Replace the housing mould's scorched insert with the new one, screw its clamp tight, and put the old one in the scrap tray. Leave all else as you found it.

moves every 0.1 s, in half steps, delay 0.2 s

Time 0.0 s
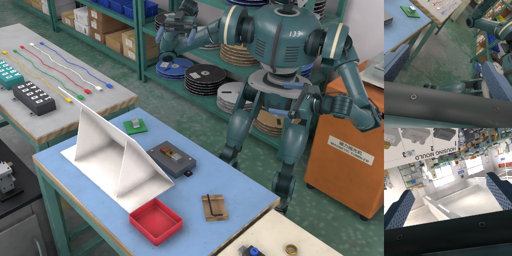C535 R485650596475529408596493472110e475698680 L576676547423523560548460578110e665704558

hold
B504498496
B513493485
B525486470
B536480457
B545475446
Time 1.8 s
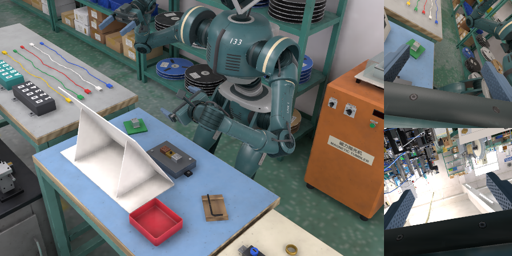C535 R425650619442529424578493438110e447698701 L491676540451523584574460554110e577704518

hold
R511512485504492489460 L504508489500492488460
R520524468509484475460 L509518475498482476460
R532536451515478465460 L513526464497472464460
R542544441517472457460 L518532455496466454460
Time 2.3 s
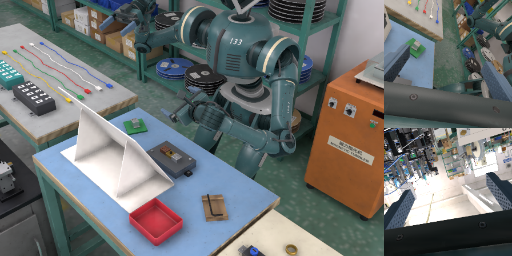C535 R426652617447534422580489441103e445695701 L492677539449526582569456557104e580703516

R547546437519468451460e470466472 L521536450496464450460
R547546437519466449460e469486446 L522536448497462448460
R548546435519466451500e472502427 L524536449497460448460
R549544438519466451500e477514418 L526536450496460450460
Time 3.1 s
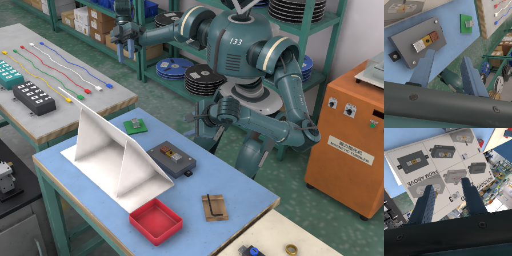C535 R445671590523567429576442471041e435691677 L501692518446570546487439578032e595688510

R546536443519468451500 L528534447492448466500
R541532447518470452500 L528534447488446468500
R533526457514476462500 L528532447489444471500
R525518468510482474500 L528532447487442474500
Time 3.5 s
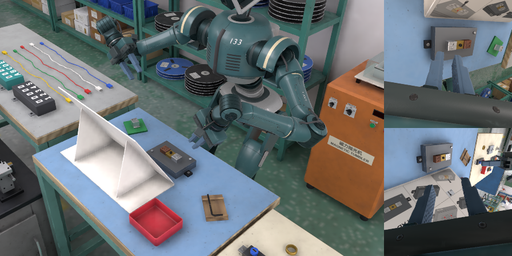C535 R455679577563559450557421477041e437696658 L506700506455586523442453567014e598684509

R514510483506490485500 L528530447485440478500
L528528447484440480500
R500500500 L529528448483442481500
L530532450483442481500
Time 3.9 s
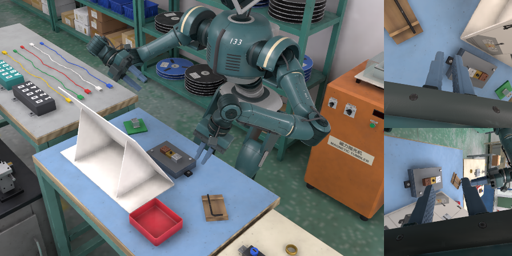C535 R459683571578550462545413478041e438697651 L512707494468595496412471537014e599682509

L529538452483442481500
L526546457484448484500
L517552473488466489500
L509552489
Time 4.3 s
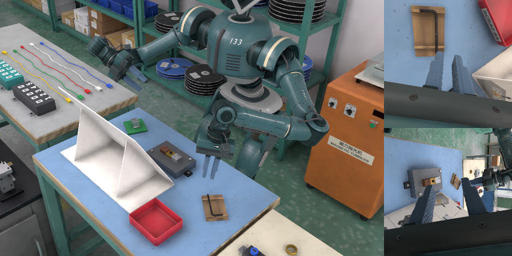C535 R459683571577550461545413478041e438697651 L518715483487596474401486498014e596684509

L503534499
L500510500500500500500
L499500502
hold
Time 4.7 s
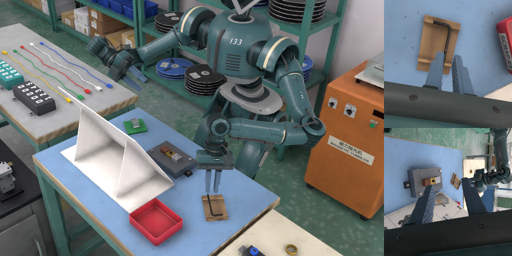C535 R459683571577550461545413478041e438697651 L520724480493595470401489488014e596686509

L500500500
hold
L497508501
L496526503
L495542504
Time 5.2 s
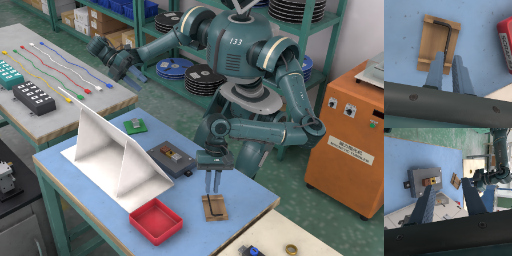C535 R459683571577550461545413478041e438697652 L520724480493595470401489488014e596686509

L495552504
L498552503
L499542502
L500526500
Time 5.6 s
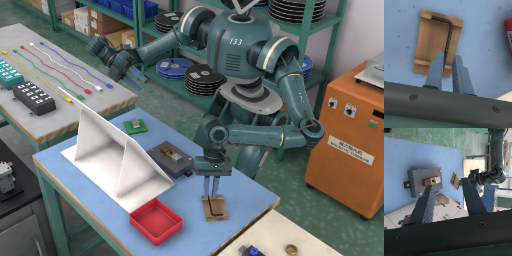C535 R459683571577550461545413478041e438697652 L519733481493595470401489488014e596690511

L500512500
hold
hold
L500502500500498500486
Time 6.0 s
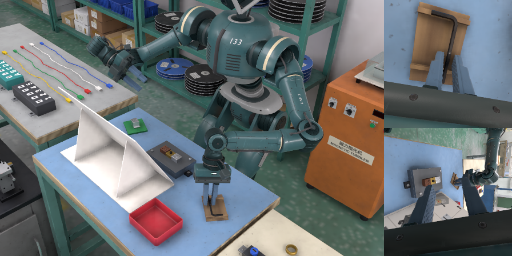C535 R459683572577550461545413478041e438697652 L519738481493595470401489488014e596691511

hold
hold
hold
L500488500
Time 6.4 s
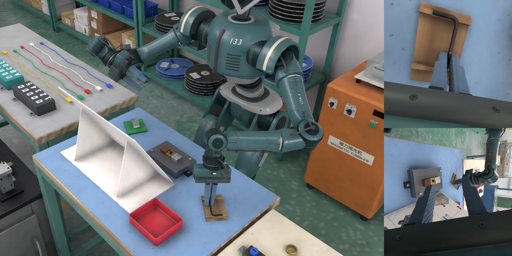C535 R459683572577550461545413478041e438697652 L519738481494595470401489487005e596691511

L500464500
L493438508500508500500
L485420523503524504500
L476424539503540506500
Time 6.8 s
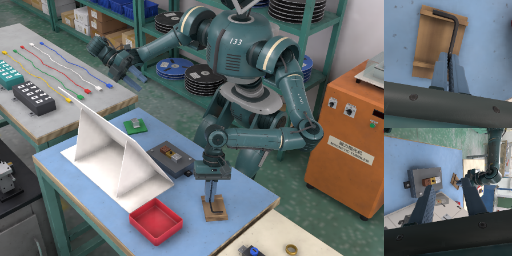C535 R459683571577550461545413478041e438697652 L518731482493595470401489489004e596689510

L467448555505554507500
L461466565507562508500
L462474568506564510500
L462474568505564512500
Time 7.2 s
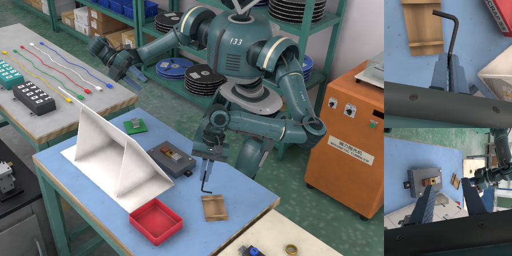C535 R459683571577550461545413478041e438697651 L512718493478595479405484526004e596685509

L462474568503562511500
L461474570502562513500
L463474571500562516500
L464472569496562519500
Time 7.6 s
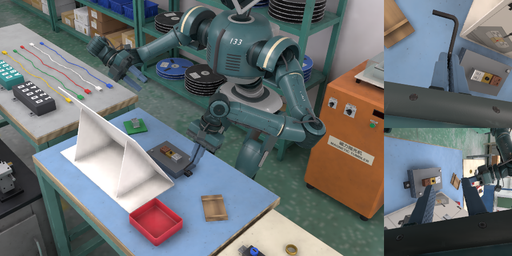C535 R459683571577550461545413478041e438697651 L504712509464593494429476567004e595685509

L464472569495562520500
L462472568493560524500
L463472571490560526500
L464470569489558528500
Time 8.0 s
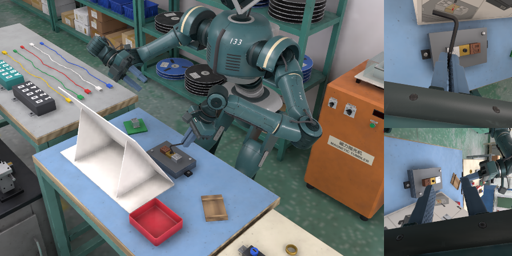C535 R459683571577550461545413478041e438697651 L496706524451586511471472592004e592687509

L464470569491556529500
R503500490 L464472567490554531500
R510498474 L466472568490554531500
R522500453 L471474559489548528500
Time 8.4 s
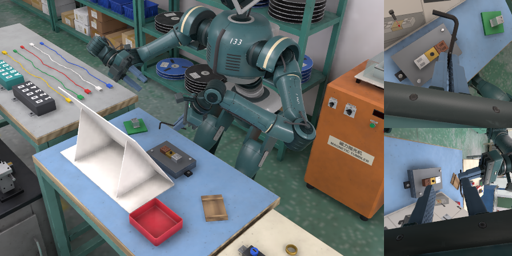C535 R460683571577550461545413478041e438697651 L489700539441576528518479596004e588690510

R535504437 L478478547492540523500
R546512434 L487486532495526513500
R556524445e526518457 L494494515499510506500
R558530459e526524471
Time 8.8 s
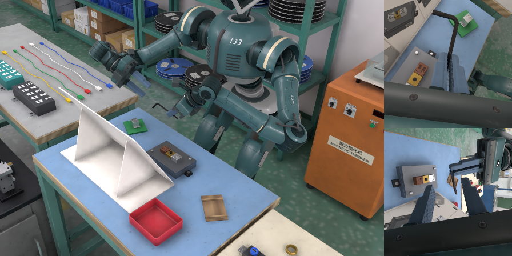C535 R467684559578550462545413478041e441696641 L484695550439568541548490587004e582692511

R547528474
R529518484
R513508493
R503502499
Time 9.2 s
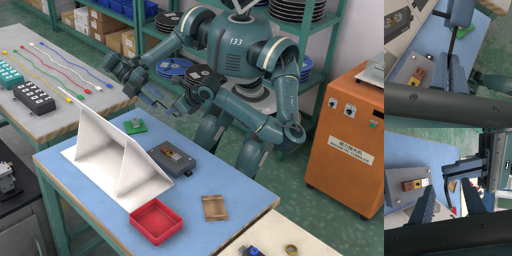C535 R476689552577550461545413478041e445700637 L484695550439568541549491587004e582692511

hold
hold
R505504496501500498479
R510510490504502497500
R513512489
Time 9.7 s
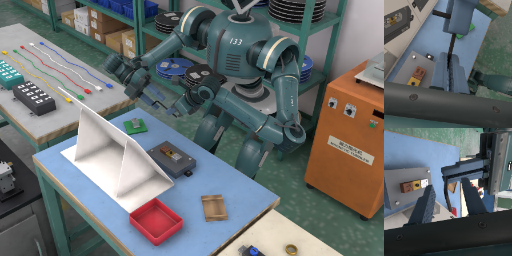C535 R477690552577550461545413478041e445701637 L484695550439568541549491587004e582692511

R512510491501504498500
R506506494
hold
hold
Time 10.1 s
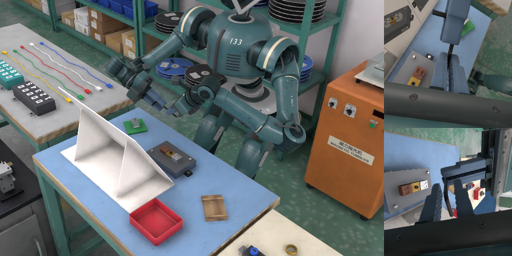C535 R479692549577549460543413475020e447702636 L484695550439568541549491587004e582692511

hold
R500500500500500500480
hold
hold
hold
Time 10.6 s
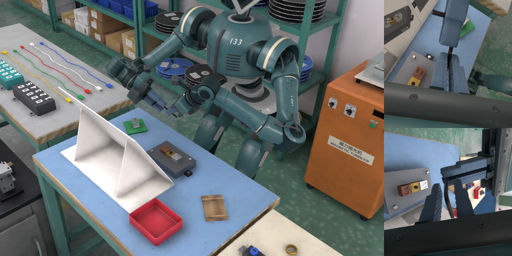C535 R479692549577549460543413475012e447702636 L484695550439568541549491587004e582692511

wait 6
R502500501
hold
hold
hold
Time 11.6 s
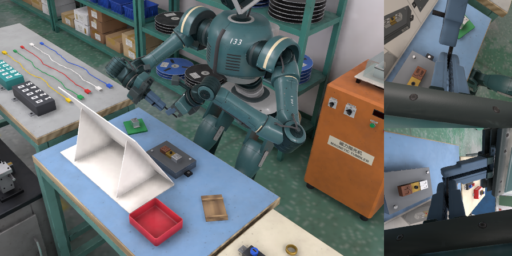C535 R479692549577549460543413475004e446702636 L484695550439568541549491587004e582692511

L498500499500500500525
hold
hold
hold
hold
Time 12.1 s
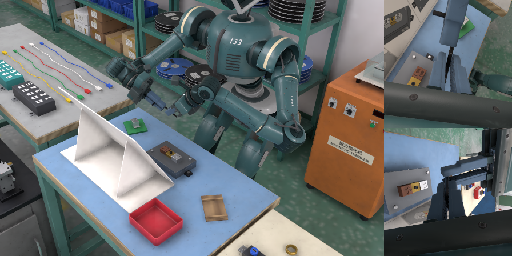C535 R480692549577549460543413475004e447702636 L484695550439568541549491587018e582692511

hold
L507492495
L519480487
R503502495504498509500 L536474472498502499500
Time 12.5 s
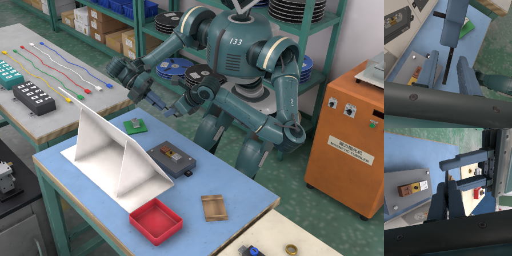C535 R480692549577549460543413475004e447702636 L484695550439568541549491587029e582692511

R509508484509494525500 L554476457496506495500
R513516473515488543500 L565494445491508492500
R516522463520484559500 L568520440488510489500
R517522457522482572500 L569536435487514486500
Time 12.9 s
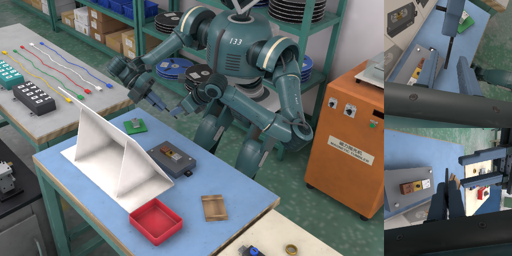C535 R481693547572560465554420473004e446695630 L493690543442570541551492586029e592688509

R519522453525480578500 L569540434486514488500
R517522454525480578500e555392410 L569540435485514487500
R516524456522480575500e568390419 L569540435485514487500
R507530467516486557500e560414442 L567538434486514485500
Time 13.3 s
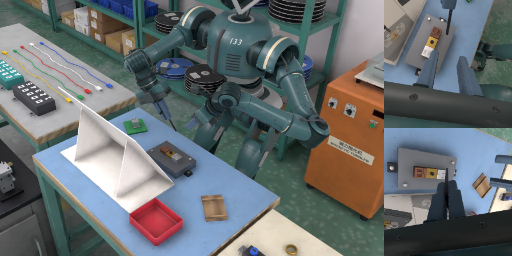C535 R485699538533594488590465473004e454673610 L508698529452579538558496581029e604684510

R503536483508494527500e530464475 L567538434486514485500
R500532496502498508500e506496494 L566540436485514487500
R500516500 L565538438485512487500
L560532442486512488500
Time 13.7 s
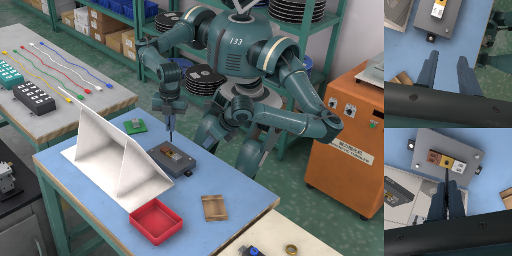C535 R486706532500600500598500479004e462663602 L522706514464587533566499575029e612681512

L546526455490510490500
L529516473494506494500
L513506489
hold
